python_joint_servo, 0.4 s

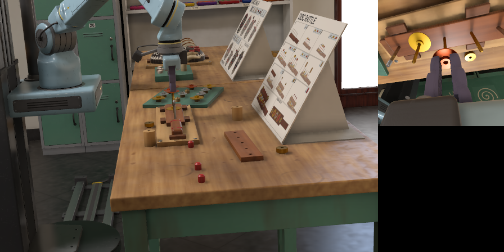R joints 47 55 -17 64 -6 74 -84, 438 -533 95, 0 0 -100, 0 -100 0, 12. Torso joints 505. Base. Camera 397 -2209 405, 5 97 -25, 100 -6 -6
arm.servo_j([0.817, 0.953, -0.288, 1.125, -0.098, 1.291, -1.469])
arm.gripper.move(0.012)
torso.move(0.505)
base.move(0.000, 0.000, 0.000)

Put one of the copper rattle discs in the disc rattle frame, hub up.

arm.servo_j([0.817, 0.961, -0.286, 1.131, -0.090, 1.274, -1.464])
arm.gripper.move(0.000)
